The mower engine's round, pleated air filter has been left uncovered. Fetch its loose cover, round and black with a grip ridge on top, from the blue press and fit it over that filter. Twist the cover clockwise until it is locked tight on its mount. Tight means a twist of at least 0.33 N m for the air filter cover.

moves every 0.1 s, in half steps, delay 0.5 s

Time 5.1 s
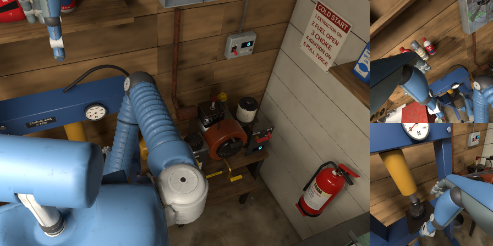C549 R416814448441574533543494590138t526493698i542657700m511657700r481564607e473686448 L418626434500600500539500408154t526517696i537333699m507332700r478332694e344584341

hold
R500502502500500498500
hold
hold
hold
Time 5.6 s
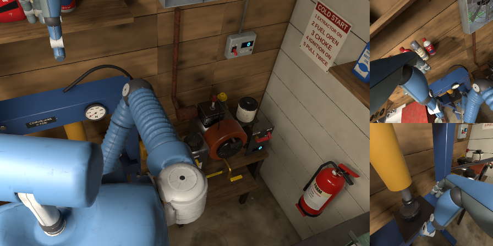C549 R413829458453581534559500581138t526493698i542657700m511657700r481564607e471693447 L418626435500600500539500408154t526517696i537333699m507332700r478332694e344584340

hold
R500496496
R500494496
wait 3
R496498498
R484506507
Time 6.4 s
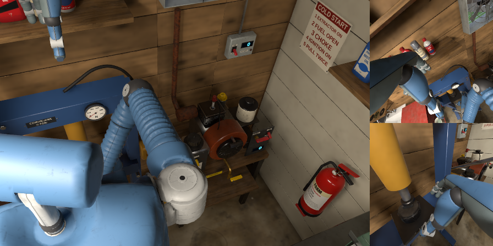C549 R413830459454582534559500581138t526493698i542657700m511657700r481564607e471693447 L418626435500600500539500408154t526517696i537333699m507332700r478332694e344584340

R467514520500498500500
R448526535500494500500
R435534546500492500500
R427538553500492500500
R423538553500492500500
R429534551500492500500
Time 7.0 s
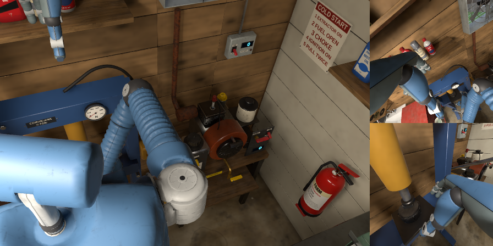C549 R412830459454582534559500581138t526493698i542657700m511657700r481564607e471693447 L419626435500600500539500408154t526517696i537333699m507332700r478332694e344584340

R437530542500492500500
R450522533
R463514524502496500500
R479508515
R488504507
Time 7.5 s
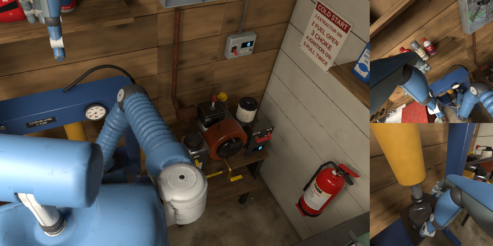C549 R399838468452582531555500583138t526493698i542657700m511657700r481564607e466698444 L418626435500600500539500408154t526517696i537333699m507332700r478332694e344584340

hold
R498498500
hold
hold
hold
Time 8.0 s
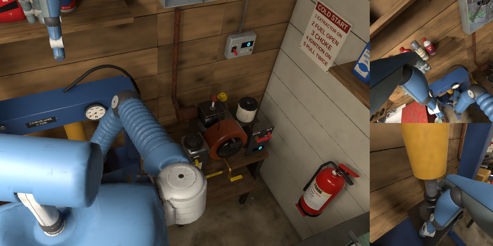C549 R389844476451582529552500585138t526493698i542657700m511657700r481564607e462702441 L418626434500600500539500408154t526517696i537333699m507332700r478332694e344583340

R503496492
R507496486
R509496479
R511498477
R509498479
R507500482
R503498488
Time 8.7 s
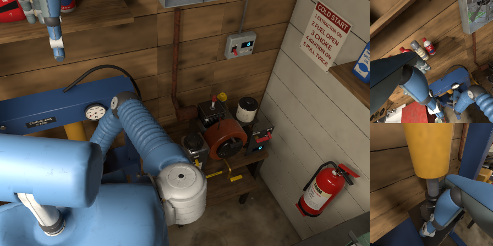C549 R388844476451582530552500586138t526493698i542657700m511657700r481564607e461703440 L418626435500600500539500408154t526517696i537333699m507332700r478332694e344583340

R501498492
hold
hold
hold
Rt500504500i500496500m500496500
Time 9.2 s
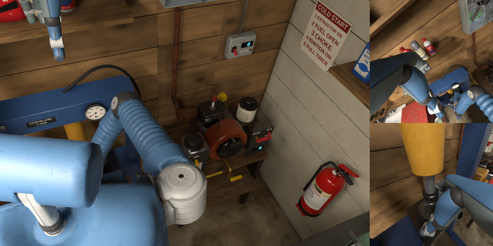C549 R390844472451582530552500586138t526493698i542657700m511657700r481564607e461703440 L418626434500600500539500408154t526517696i537333699m507332700r478332694e344583340

Rt500512500i500488500m500488500
Ri500488500m500488500
Rt500511500i500488500m500488500
Rt500511500i500488500m500488500
Rt500499500i500499500m501496500
Rt500506500i500499500r500500498
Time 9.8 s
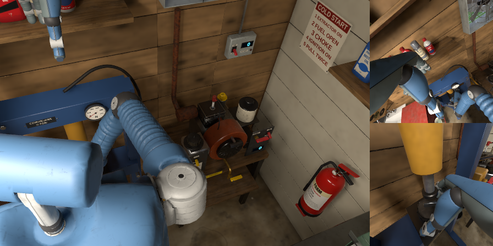C549 R390844472451582530552500586133t527495698i542654700m511655699r481564607e461703440 L418626435500600500539500408154t526517696i537333699m507332700r478332694e344584340

Rt500517500i499496500m500495499r500500495
R502494496t501525500i499490500m500491499
R504486494t501522500m499490499r500500495
R511478489t501524499i500486500m500485498r500500495
R523474479
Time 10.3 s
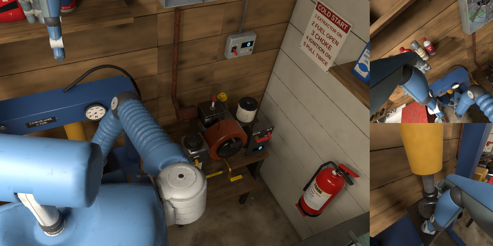C549 R390844472451582530552500586109t527505698i542640700m511641700r481564607e461703440 L418626435500600500539500408154t526517696i537333699m507332700r478332694e344583340

R540476465m500486499r500501496
R555480452t501525499i499488500r500501496
R567480444
R574470437r500501496
R580456435498502498500e537470522
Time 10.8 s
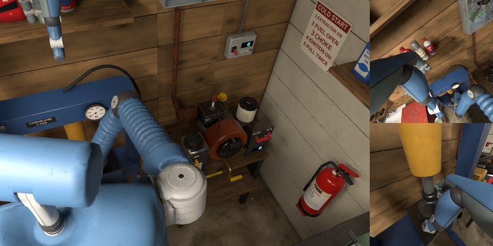C549 R391842471451582530552500585105t526509698i542639700m511641699r481565599e462702441 L418626435500600500539500408154t526517696i537333699m507332700r478332694e344583340

R577428443494504494500r500502497e544444527
R571404455489506491500e544412529
R566384472489508489500r500502498e546386529
R567376482487508489500e556376527 Le499506510
R569376488487508491500
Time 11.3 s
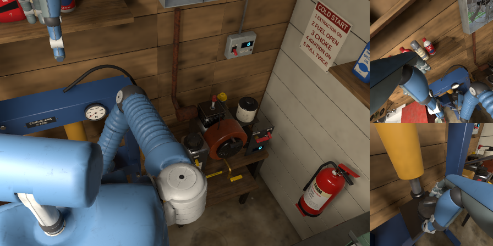C549 R403837461451582530552500586105t526509698i542639700m511641700r481566593e466698444 L418626434500600500539500408154t526517696i537333699m507332700r478332694e344584340

R574376493489506491500
R578380499489506491500
R580380503490506493500
R585384507490508493500
R589386508490508493500
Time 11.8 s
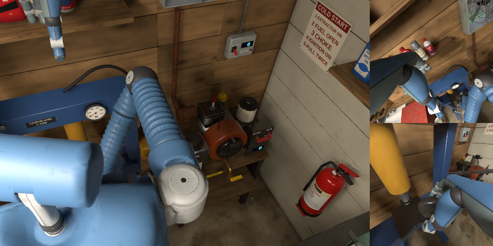C549 R419817453457586527556502583105t526509698i542639700m511641700r481569590e475681449 L418626435500600500539500408154t526517696i537333699m507332700r478332694e344584340

R591390512492508493500
R595394518492506495500e630390468
R600400522492506495500e642400459
R606406527494508494500e651408452
R610414531494508494500e655420442
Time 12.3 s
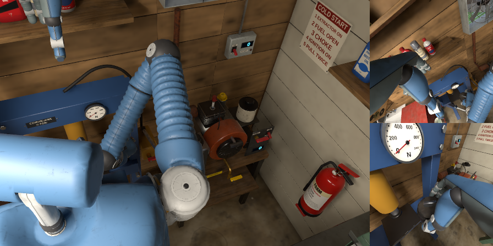C549 R436793454463590521560506580105t526509698i542639700m511641700r481569590e492655451 L419626435500600500539500408154t526517696i537333699m507332700r478332694e344584340

R614422533494508496500
R619434539496508496500
R623446542498508496500
R627460546500508496500
R629476550500508496500e636502427
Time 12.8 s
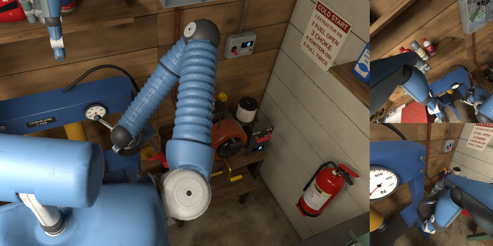C549 R457773458467593517563509577105t526509698i542639700m511641700r481569590e520631445 L419626435500600500539500408154t526517696i537333699m507332700r478332694e344584340

R630494552502508498500
R628512554504508498500
R626530552506508500500
R624544552508508499500e584556461
R619558549510508499500e578570469
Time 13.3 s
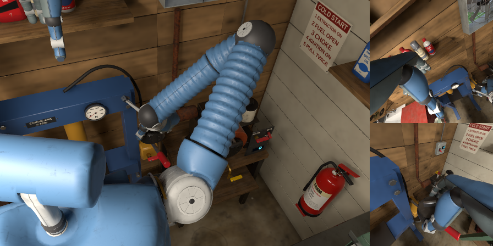C549 R482762467468593515566511574105t526509698i542639700m511641700r481569590e554621428 L419626435500600500539500408154t526517696i537333699m507332700r478332694e343584340

R615568547510508499500e567578478
R609578543512508499500e563586482
R605586541512508499500e555594486
R600594536512506501500e555606482
R598598532514506501500t502525500
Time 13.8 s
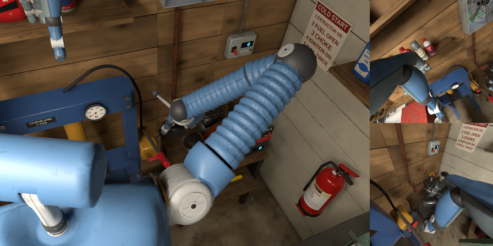C549 R507767479466593517568512572105t526509698i542639700m511641700r481569590e580627414 L419626435500600500539500408154t526517696i537333699m507332700r478332694e343584340

R594604528514504503500
R590604524516504503500
R583598519514504503500e555640450
R575590513514504503500e556646436
R571584508514504503500e555656414
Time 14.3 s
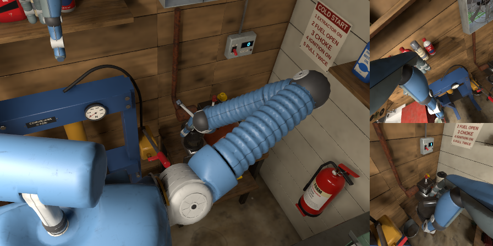C549 R529784489465591524570509571105t526509698i542639700m511641700r481569590e594644408 L419626435500600500539500408154t526517696i537333699m507332700r478332694e343584340

R572584503514504503500e550666399
R572584499516504503500e541664391
R566574494514504503500e528646400
R554558491514502503500
R534534492
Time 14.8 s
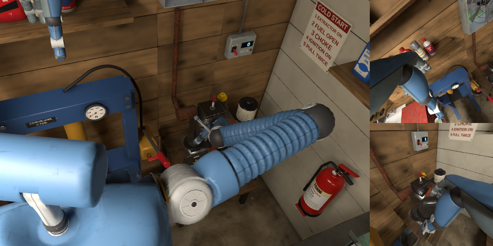C549 R545806495462587532571505571105t527508698i542639700m511641700r481569590e605668400 L419626435500600500539500408154t526517696i537333699m507332700r478332694e343584340

hold
hold
hold
hold
R502494494500502500500
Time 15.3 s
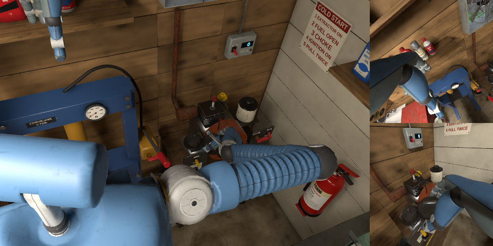C549 R557822497459583539571501571105t527508698i542639700m511641700r481569590e613694383 L419626434500600500539500408154t526517696i537333699m507332700r478332694e342584340

hold
hold
R502494496
hold
hold
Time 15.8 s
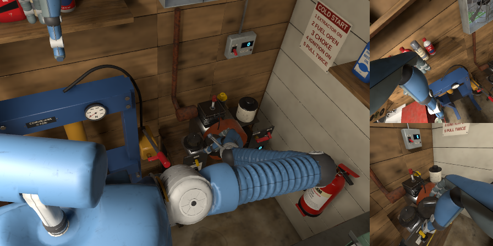C549 R558823497460582541571500570105t527508698i542639700m511641700r481569590e613699379 L418626435500600500539500408154t526517696i537333699m507332700r478332694e342584340

R502484496
R502472496500498500500
R504456498500496498500e493420553
R498454498500492498500e476388592
R490452505500490500500e457372615
R485454509500488500500e452388601
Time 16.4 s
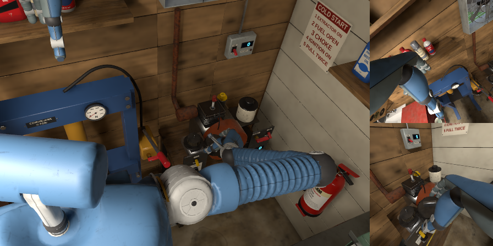C549 R559823496460582541572500570105t527508698i542639700m511641700r481569590e613699379 L419626435500600500539500408154t526517696i537333699m507332700r478332694e343584340

R483450513498488500500e460414571
R483450513498488498500t500525499e471430546
R481450517498486498500e474444536
R464456534498480498500e474464536
R447466551500474500500e476488536
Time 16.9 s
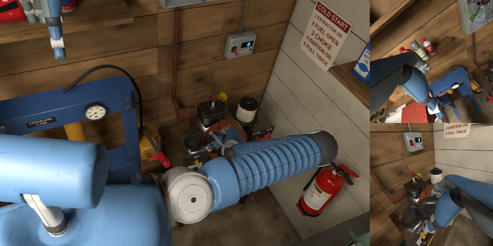C549 R558817497459582540569499572105t527508698i542639700m511641700r481569590e610682392 L419626434500600500539500408154t526517696i537333699m507332700r478332694e343584340

R441484554500474500500e482514529
R447500547500478500500e476524538
R454510539500482498500e469520544
R458516537502486500500e456516559
R460528535502488500500e441516574
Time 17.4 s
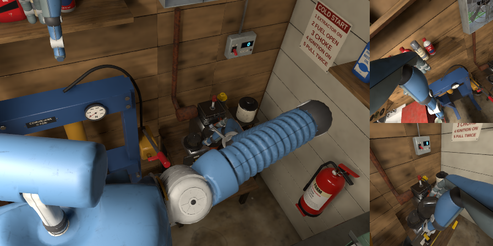C549 R554809501455582536562500578105t527509698i542639700m511641700r481569590e603666403 L419626434500600500539500408154t526517696i537333699m507332700r478332694e343584340

R460538531502488500500e431524583
R462550530502488500500e421532587
R467568524502490498500e412540590
R473582518502494498500e407554588
R483584509e420564567
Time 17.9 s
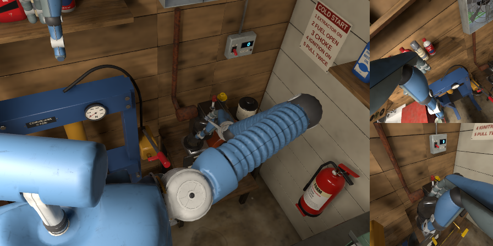C549 R543809512450582527548501588105t527509698i542639700m511641700r481569590e598668411 L419626435500600500539500408154t526517696i537333699m507332700r478332694e343584340

R488574503502500500500e437568550
R498562496
R500552494
R502542494
R500534496
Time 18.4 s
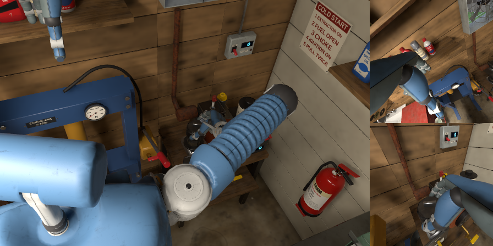C549 R535822518447582522540500592105t527509698i542639700m511641700r481569590e584674427 L418626435500600500539500408154t526517696i537333699m507332700r478332694e343584340

R502524496
R502518496
R500510496
R500504496500504498500
R498500494498510498500
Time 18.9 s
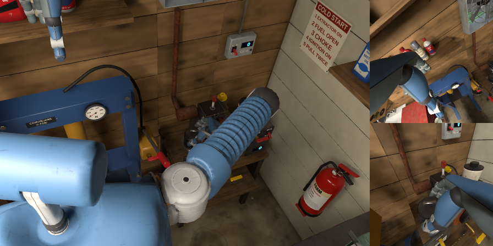C549 R534836519446581523539500592105t527509698i542639700m511641700r481569590e575685433 L419626434500600500539500408154t526517696i537333699m507332700r478332694e343583340

R496496492500518498500
R494496492500530500500
R494496492500536500500
R494496492500540500500
R494496492500542498500
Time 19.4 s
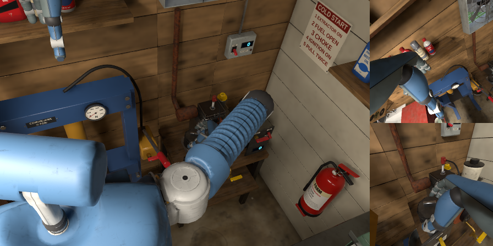C549 R534841519447582523540500592105t527509698i542639700m511641700r481569590e573688434 L419626435500600500539500408154t526517696i537333699m507332700r478332694e343584340

R494496492500542498500
R494496492500540498500
R494496492500536500500
R496494494500528500500
R496490496500518500500
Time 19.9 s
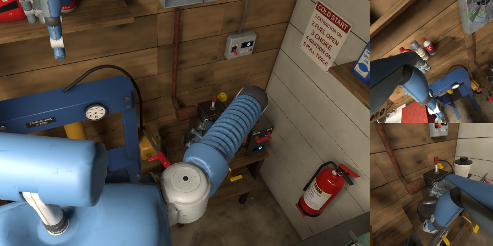C549 R534841519453582533558500582105t526509698i542639700m511641700r481569590e567687438 L419626435500600500539500408154t526517696i537333699m507332700r478332694e343584340

R498488496
hold
R500486496
hold
hold
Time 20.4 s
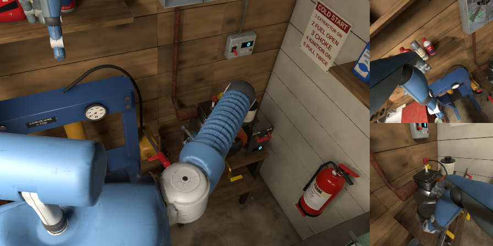C549 R534841519464582545578500562105t526509698i542639700m511641700r481569590e557686443 L418626435500600500539500408154t526517696i537333699m507332700r478332694e343583340

R500488496t502522500i499489500m500488499
Rt501510500i500495500m500495499
Rt500499500i500501500m500501500
Rt500498500i500502500m500502500
Rt500497500i500503500m500503500
